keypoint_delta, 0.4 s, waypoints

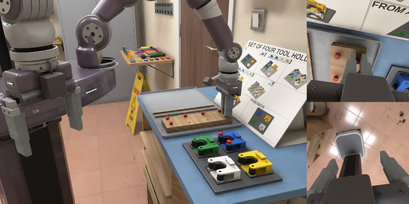R -189 215 409, 0 100 0, -59 0 -81, 94. L 254 395 881, 1 100 0, 23 0 -97, 11. Base. Camera 444, -2 37 93, 100 4 0

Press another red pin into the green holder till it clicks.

R500500500500500500500500500 L477446472497499511503499490 B500500500
